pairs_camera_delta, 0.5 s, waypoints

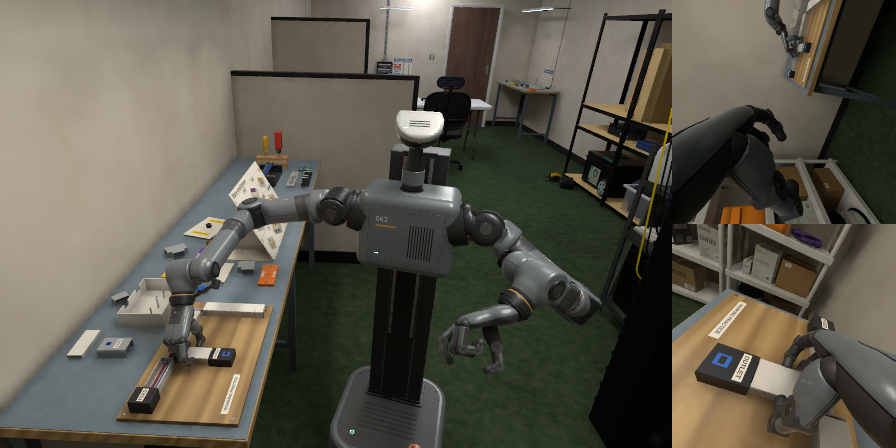R -368 345 1098, 24 89 38, -20 43 -88, 21, tips 17 20 107, 26 70 108, 6 45 63, -14 43 56. L 254 276 809, -25 95 -21, 97 22 -12, 35, tips 17 -11 112, 27 -82 114, 6 -44 75, -13 -40 67. Base. Camera 1626, 2 -91 -42

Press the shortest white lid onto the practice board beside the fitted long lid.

R: position x=+0 y=+0 z=+0 grip=+4 thumb thumb_x=+0 thumb_y=-3 thumb_z=+0 index index_x=+0 index_y=+3 index_z=+0 middle middle_x=+0 middle_y=+0 middle_z=+0 ring ring_x=+0 ring_y=-1 ring_z=+0 | L: position x=-1 y=+1 z=+0 grip=-1 thumb thumb_x=+0 thumb_y=+0 thumb_z=+0 index index_x=+0 index_y=+0 index_z=+0 middle middle_x=+0 middle_y=+0 middle_z=+0 ring ring_x=+0 ring_y=+0 ring_z=+0 | base forward=+0 left=+0 turn_left=+0.0
